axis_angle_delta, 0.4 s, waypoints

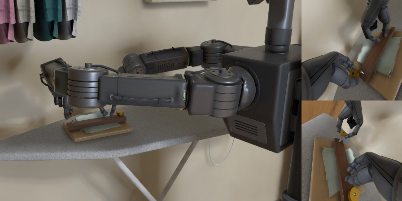R 586 167 935, -1 0 -100, 87 49 -1, 10, tips 13 28 105, 20 50 105, 5 51 105, -8 34 56, -18 33 50. L 629 306 954, 0 0 -100, -78 63 0, 21, tips 13 -21 104, 20 -55 105, 5 -54 105, -8 -36 47, -19 -35 43. Base. Camera -429 895 1405, 70 -64 -32, -68 -74 0

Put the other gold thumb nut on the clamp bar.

right position: 0.1 0.0 -1.1; rotation: 0.56 -0.82 -0.06 0.4; thumb: 0.0 0.0 0.0; index: 0.0 0.0 0.1; middle: 0.0 -0.1 0.0; ring: 0.0 0.0 0.0; little: 0.0 0.0 0.0
left position: -0.2 0.2 0.0; rotation: 0.03 0.59 -0.81 0.7; gripper: 0.6; thumb: 0.1 -1.2 -0.3; index: -0.1 0.7 -0.2; middle: 0.0 0.5 -0.2; ring: 0.0 0.1 0.0; little: 0.0 0.0 0.0
base: 0.0 0.0 0.0
